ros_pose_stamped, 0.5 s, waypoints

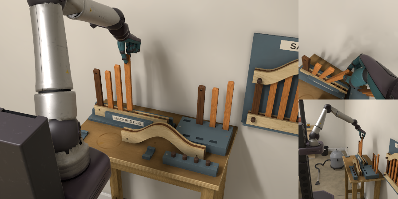R 652 61 1119, -2 0 -100, 100 -7 -2, 0, tips 15 36 124, 16 58 125, 7 45 63, -10 43 55, -22 42 51. Base. Camera -539 -475 1761, 79 29 -54, 34 -94 -2
pose: {position: {x: 0.6524, y: 0.0608, z: 1.1191}, orientation: {x: -0.731, y: -0.682, z: 0.008, w: 0.007}}
gripper: {position: 0.0005}
thumb: {thumb_x: 0.0150, thumb_y: 0.0360, thumb_z: 0.1241}
index: {index_x: 0.0158, index_y: 0.0576, index_z: 0.1253}
middle: {middle_x: 0.0066, middle_y: 0.0453, middle_z: 0.0628}
ring: {ring_x: -0.0101, ring_y: 0.0433, ring_z: 0.0555}
little: {little_x: -0.0219, little_y: 0.0419, little_z: 0.0506}
base: {forward: 0.0000, left: 0.0000, turn_left: 0.000}

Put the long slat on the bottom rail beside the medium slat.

pose: {position: {x: 0.6585, y: 0.0619, z: 1.1138}, orientation: {x: -0.731, y: -0.682, z: 0.008, w: 0.007}}
gripper: {position: 0.0000}
thumb: {thumb_x: 0.0164, thumb_y: 0.0507, thumb_z: 0.1188}
index: {index_x: 0.0179, index_y: 0.0433, index_z: 0.1199}
middle: {middle_x: 0.0066, middle_y: 0.0445, middle_z: 0.0633}
ring: {ring_x: -0.0105, ring_y: 0.0428, ring_z: 0.0557}
little: {little_x: -0.0215, little_y: 0.0419, little_z: 0.0506}
base: {forward: 0.0002, left: -0.0001, turn_left: 0.000}
